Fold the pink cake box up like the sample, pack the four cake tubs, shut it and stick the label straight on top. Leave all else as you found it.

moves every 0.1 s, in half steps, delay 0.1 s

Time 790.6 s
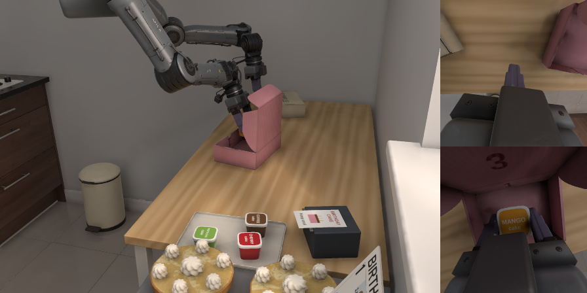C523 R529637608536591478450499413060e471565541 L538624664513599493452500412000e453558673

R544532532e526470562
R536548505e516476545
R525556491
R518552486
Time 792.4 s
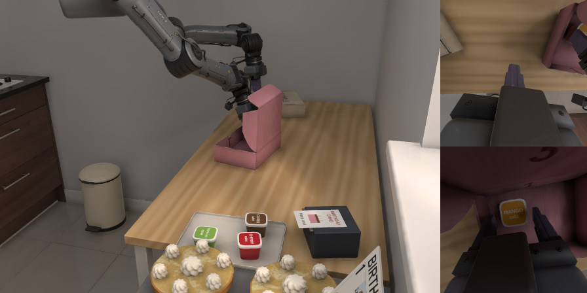C523 R535645612537591479450500413071e474561550 L538624664513599493452500412000e453559673

R446476440498500500506
R438496421
R437500418
R439500417500498500500
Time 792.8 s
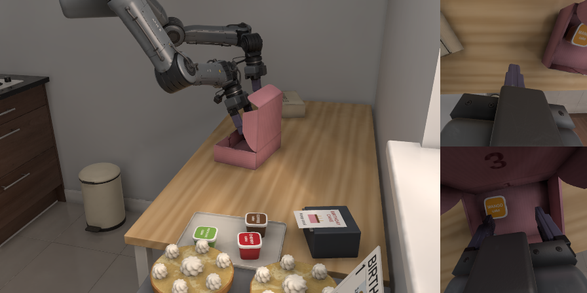C523 R524637601537590479450500413081e469568532 L538624664513599493452500412000e453559673

R442502413500496502503
R446502410500492502500
R450502410500488500500
R456502409500484500500
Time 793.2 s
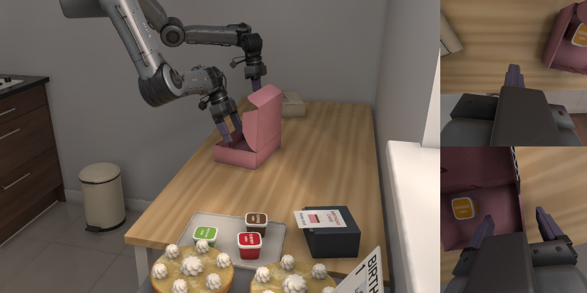C523 R511637583537591480454500411084e461570510 L538624664513599493452500412000e453559673

R462502408498484500500
R475502406498484500500
R489502404500486500500e486456411
R504502402500488500500e485452417
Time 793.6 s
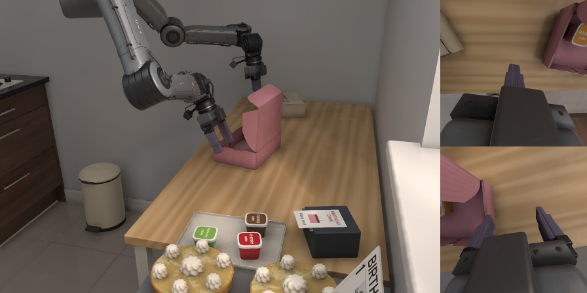C523 R502637560540590485466500406084e456560482 L538624664513599493452500412000e453559673

R514502399500490500500e480450425
R518502400500492502500e481446431
R520504398500492502500e487442436
R520502400500492500500 L500500500
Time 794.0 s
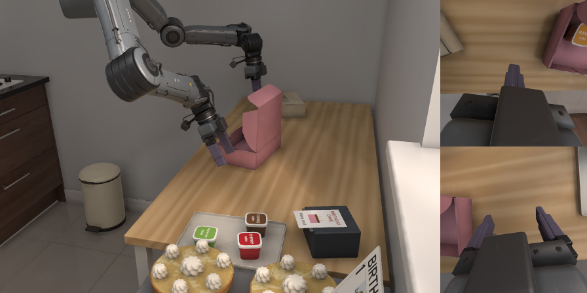C523 R505638537541591488473500404084e453548466 L538624664513599493452500412000e453558673

R518502400500490500500
R520502400500490500500
R522502400500492500500
R520502398500492500500
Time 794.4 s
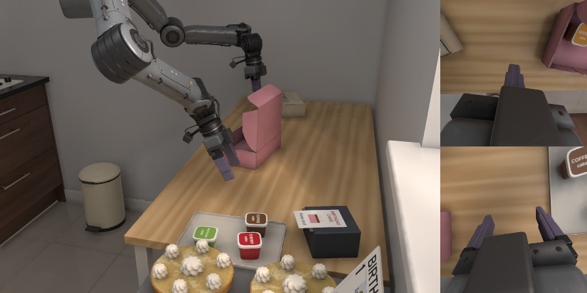C523 R509638518541591491480500402084e451538458 L538624664513599493452500412000e453559673

R520502400500492500500
R518504398500492500500
R518504400500490500500
R520502400500490500500
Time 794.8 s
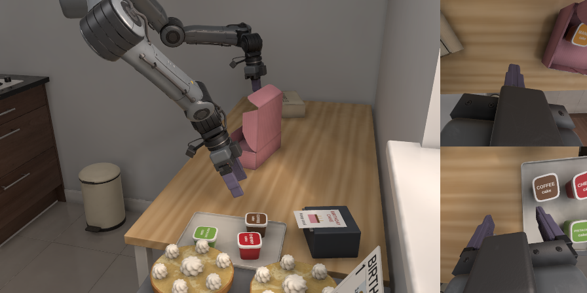C523 R514639496542591494486500401084e450525451 L538624664513599493452500412000e453559673

R519500406500492500500
R512500441
hold
hold
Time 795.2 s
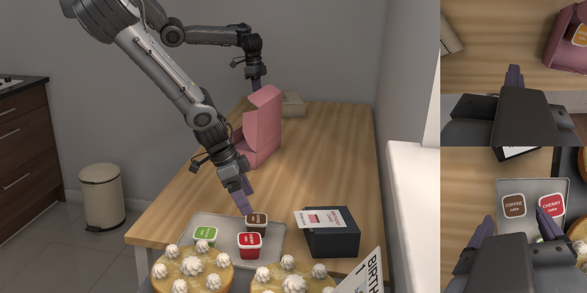C523 R518639477542591496492500400084e450517448 L538624664513599493452500412000e453559673

hold
R510528501500500500497e507526511
R520554503500500498496e509552521
R524560503
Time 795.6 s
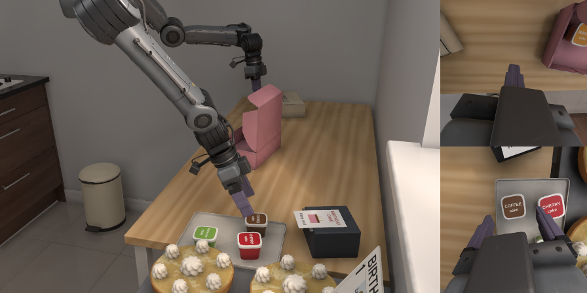C523 R518641477542591496492500400084e450520449 L538624664513599493452500412000e453558673

R520552499
R519540497
R514530498500500500497
R508516499
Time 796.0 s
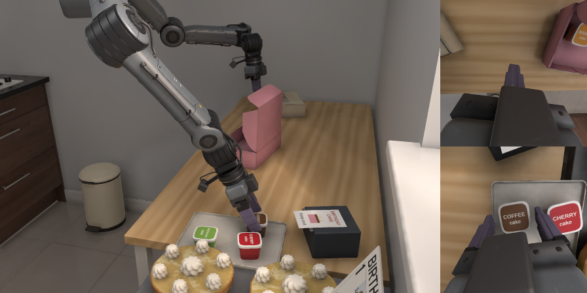C523 R523653477543590496492500400080e452531454 L538624664513599493452500412000e453559673

R502504500500502500497
hold
R500500500500500500497
hold
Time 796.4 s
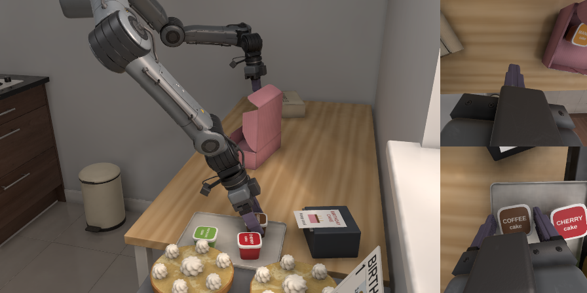C523 R524655477543590496491500400074e452533455 L538624664513599493452500412000e453559673

R500500500500500500497
hold
R500498500498500500497
hold
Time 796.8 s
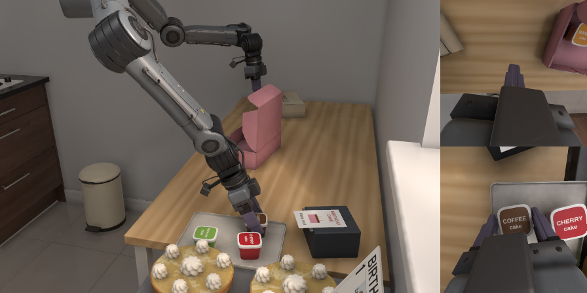C523 R524655477543590496491500400068e452533455 L538624664513599493452500412000e453559673

R500500500500500500497
hold
R500500500500500500497
hold
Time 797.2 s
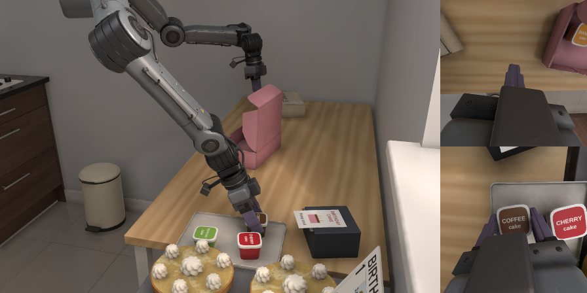C523 R524655477543590496491500400062e452533455 L538624664513599493452500412000e453559673

R500496500500500500497
R500476500
R500452498
R500440498
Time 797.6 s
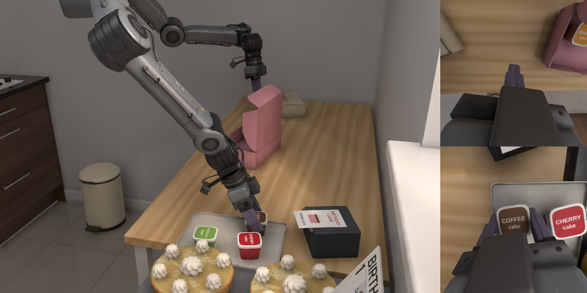C523 R524653477543590496491500400060e452531454 L538624664513599493452500412000e453559673

R500444500
R500466500
R500490500
hold
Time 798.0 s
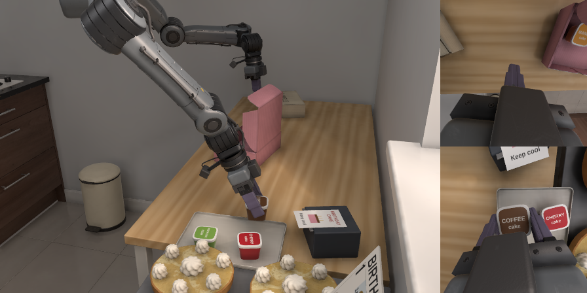C523 R524642477543590496491499400060e452523450 L538624664513599493452500412000e453559673

hold
R490496543500504500500
R478494584500508500500
R471496603502508500500
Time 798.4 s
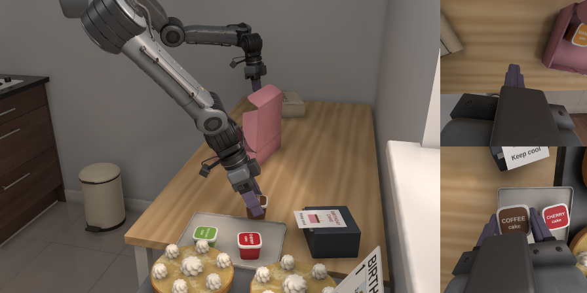C523 R523641480543590495490499401060e452523450 L538624664513599493452500412000e453559673

R472494601500508500500
R474492597500508500500e509538521
R474492599500508500500
R474492599500508500500
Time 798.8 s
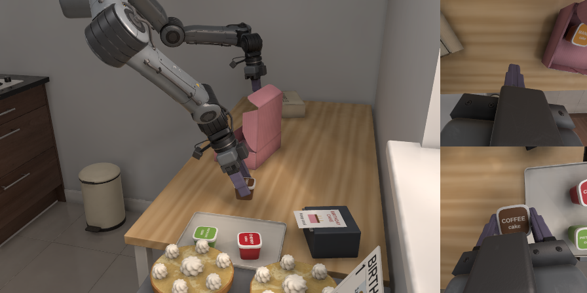C523 R517640502542590493484500401060e452531454 L538624664513599493452500412000e453559673

R472494599500508500500
R472494599500508500500
R472494599502508502500e505558547
R474492597502508500500e509556552
